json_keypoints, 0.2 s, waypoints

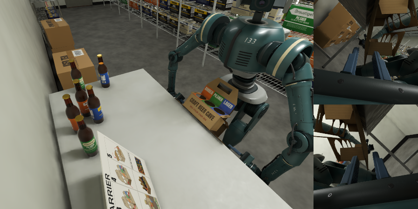R 225 -191 703, 19 96 20, 81 -4 -58, 30. L 226 215 702, 19 -96 19, -82 -6 56, 30. Base. Camera 855 501 1507, -39 -65 -65, -86 51 1
{"right": {"points": [201.9, -306.4, 678.2, 204.8, -190.2, 717.2, 245.5, -192.3, 688.3]}, "left": {"points": [202.3, 330.3, 679.4, 205.2, 213.3, 715.7, 246.1, 216.2, 687.7]}, "base": [0.0, 0.0, 0.000]}

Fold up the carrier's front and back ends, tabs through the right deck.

{"right": {"points": [201.1, -293.5, 675.7, 203.8, -177.6, 715.5, 244.5, -179.4, 686.6]}, "left": {"points": [201.7, 316.8, 678.5, 204.7, 200.2, 715.8, 245.7, 202.8, 688.0]}, "base": [0.0, -0.1, 0.000]}
